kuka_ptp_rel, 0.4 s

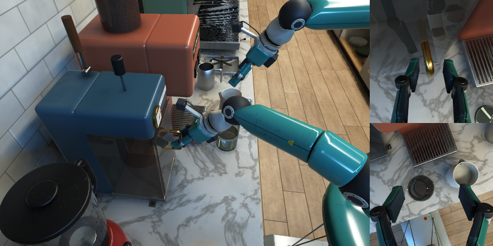R joints -9 9 83 -35 64 31, 543 -298 1194, 48 -16 -86, -31 -95 0, 80. L joints -34 60 48 -40 44 36, 705 -128 1066, 67 -17 -72, -24 -97 0, 36. Torso joints 530. Camera 589 367 1639, 14 -69 -71, -99 -15 -4

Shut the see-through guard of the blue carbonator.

R: PTP_REL {A1 -0.04, A2 -0.08, A3 0.09, A4 -0.03, A5 0.00, A6 0.05}
L: PTP_REL {A1 -0.54, A2 -2.71, A3 4.60, A4 -1.54, A5 -1.10, A6 2.37}
